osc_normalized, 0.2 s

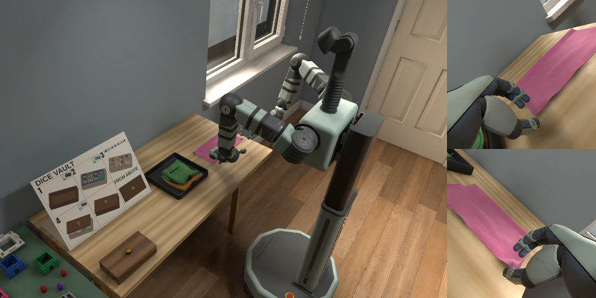R 477 -139 49, 17 29 -94, 96 16 22, 27, tips 13 20 104, 20 59 105, 5 59 105, -8 34 55. L 478 118 46, 17 -27 -95, -96 19 -23, 26, tips 13 -20 104, 20 -59 105, 5 -59 105, -9 -33 55. Base. Camera -263 1276 1194, 41 -67 -62, -82 -57 8

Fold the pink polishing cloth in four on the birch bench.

[-0.005, 0.019, 0.035, -0.024, 0.013, 0.034, 0.32, 0.000, 0.000, 0.000, 0.000, 0.000, 0.000, 0.000, 0.000, 0.000, 0.000, 0.000, 0.000, 0.000, 0.014, 0.034, 0.011, 0.000, -0.036, 0.33, 0.000, 0.000, 0.000, 0.000, 0.000, 0.000, 0.000, 0.000, 0.000, 0.000, 0.000, 0.000, 0.000, 0.000, 0.000]
